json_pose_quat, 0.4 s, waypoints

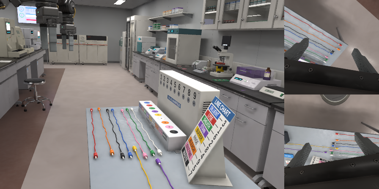R 360 -141 466, 0 0 -100, 0 100 0, 110. L 553 307 432, 0 0 -100, 0 100 0, 110. Base. Camera 187 -951 519, 55 80 -25, 83 -56 5
{"right": {"position": [0.360, -0.141, 0.466], "rotation": [0.000, 0.000, -1.000, 0.000], "gripper": 0.110}, "left": {"position": [0.553, 0.307, 0.432], "rotation": [0.000, 0.000, -1.000, 0.000], "gripper": 0.110}, "base": [0.000, 0.000, 0.000]}

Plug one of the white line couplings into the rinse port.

{"right": {"position": [0.374, -0.146, 0.439], "rotation": [-0.009, -0.069, -0.998, 0.009], "gripper": 0.067}, "left": {"position": [0.553, 0.307, 0.433]}}
